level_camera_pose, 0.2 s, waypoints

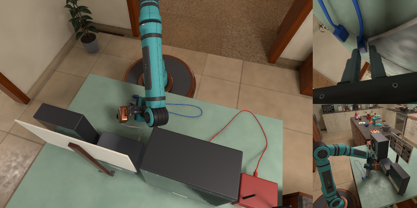R -155 855 507, -56 58 60, -16 63 -76, 16. Camera 881, -4 86 51, 100 4 0
R461714377444558560484563424016

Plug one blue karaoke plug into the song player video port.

R461714376444557560484564425026
